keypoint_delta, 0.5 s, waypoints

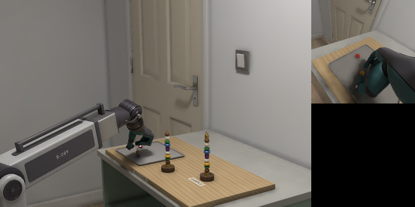R -93 565 1746, -26 94 23, 64 -1 77, 9, tips 18 28 104, 18 67 106, 7 36 87, -9 31 79, -18 32 70. Base. Camera 615, -1 22 98, 100 3 0

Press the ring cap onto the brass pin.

R508519509503501502492501491t500505500i501494499m500500500r500499498l500500501 B500500500
